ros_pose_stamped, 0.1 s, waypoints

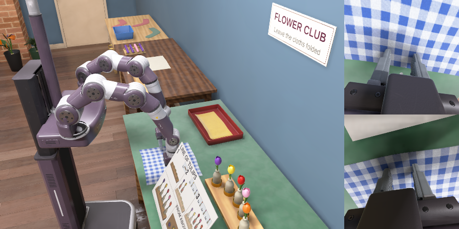R 497 -178 23, 0 1 -100, -98 -19 0, 40. L 453 38 21, 0 0 -100, -98 -18 0, 40. Base. Camera 490 -1299 1074, 0 85 -53, 100 -2 -3
right_pose: {position: {x: 0.4967, y: -0.1779, z: 0.0229}, orientation: {x: -0.770, y: 0.638, z: 0.000, w: 0.003}}
right_gripper: {position: 0.0398}
left_pose: {position: {x: 0.4531, y: 0.0380, z: 0.0213}, orientation: {x: -0.769, y: 0.639, z: 0.003, w: 0.001}}
left_gripper: {position: 0.0398}
base: {forward: 0.0000, left: 0.0000, turn_left: 0.000}

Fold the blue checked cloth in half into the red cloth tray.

right_pose: {position: {x: 0.4962, y: -0.1781, z: 0.0111}, orientation: {x: -0.767, y: 0.641, z: -0.002, w: 0.000}}
right_gripper: {position: 0.0298}
left_pose: {position: {x: 0.4524, y: 0.0391, z: 0.0088}, orientation: {x: -0.766, y: 0.643, z: 0.003, w: 0.000}}
left_gripper: {position: 0.0298}
base: {forward: -0.0006, left: 0.0004, turn_left: -0.001}
